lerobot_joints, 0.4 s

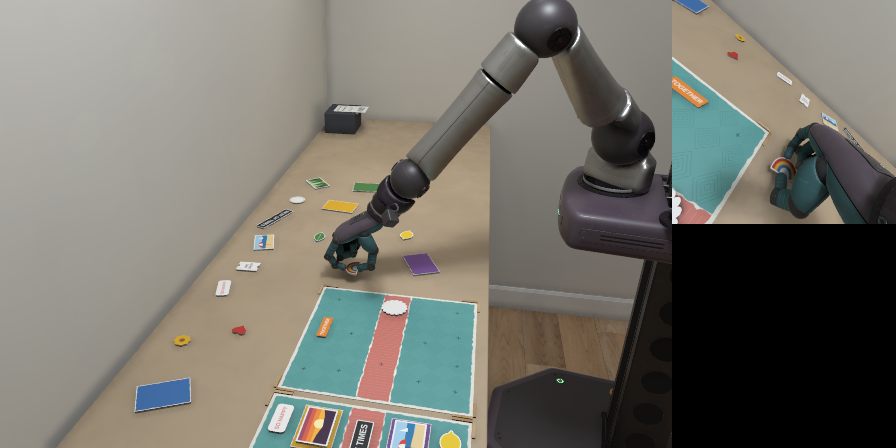R joints -51 48 -22 100 -36 1 65, 540 287 797, 0 0 -100, 98 20 0, 12, tips 17 28 107, 18 65 108, 6 45 63, -10 43 56, -22 42 51. Torso joints 635. Base. Camera 169 1287 1439, 33 -83 -45, -93 -37 -2
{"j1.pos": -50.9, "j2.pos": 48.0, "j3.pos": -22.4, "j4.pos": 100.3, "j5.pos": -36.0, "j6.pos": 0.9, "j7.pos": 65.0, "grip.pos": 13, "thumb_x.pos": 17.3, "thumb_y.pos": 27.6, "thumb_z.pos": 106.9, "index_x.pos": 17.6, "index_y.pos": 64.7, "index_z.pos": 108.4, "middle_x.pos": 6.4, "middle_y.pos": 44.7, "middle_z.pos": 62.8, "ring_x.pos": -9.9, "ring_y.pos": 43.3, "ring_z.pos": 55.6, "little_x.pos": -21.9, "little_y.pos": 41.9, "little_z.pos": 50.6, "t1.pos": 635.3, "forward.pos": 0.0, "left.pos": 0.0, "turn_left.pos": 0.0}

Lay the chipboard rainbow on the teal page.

{"j1.pos": -59.7, "j2.pos": 43.9, "j3.pos": -17.9, "j4.pos": 100.2, "j5.pos": -52.7, "j6.pos": 13.1, "j7.pos": 89.2, "grip.pos": 0, "thumb_x.pos": 17.0, "thumb_y.pos": 33.5, "thumb_z.pos": 103.8, "index_x.pos": 18.9, "index_y.pos": 57.3, "index_z.pos": 104.9, "middle_x.pos": 6.4, "middle_y.pos": 44.2, "middle_z.pos": 63.0, "ring_x.pos": -10.0, "ring_y.pos": 43.5, "ring_z.pos": 55.5, "little_x.pos": -21.5, "little_y.pos": 41.9, "little_z.pos": 50.5, "t1.pos": 635.4, "forward.pos": 0.0, "left.pos": 0.0, "turn_left.pos": 0.0}
